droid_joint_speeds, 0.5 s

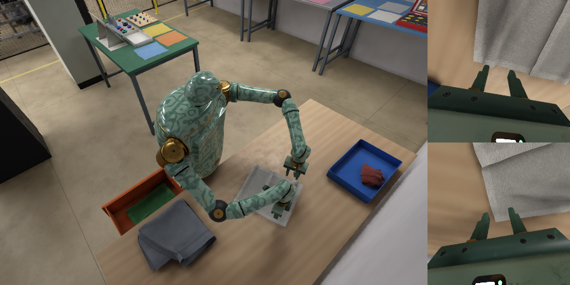R joints 65 17 -54 77 99 -130 -87, 552 -122 873, 0 0 -100, 0 100 0, 42. L joints 101 19 -116 76 122 -79 -13, 551 116 871, -1 1 -100, -100 1 1, 42. Torso joints 308. Base. Camera 586 -678 1975, -36 55 -75, 87 48 -6

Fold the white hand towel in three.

[0.06, -0.03, -0.03, -0.12, -0.05, 0.09, 0.58, 0.62, -0.03, -0.04, 0.02, -0.12, 0.03, -0.03, -0.06, 0.62, 0.000, 0.000, 0.000, 0.000]
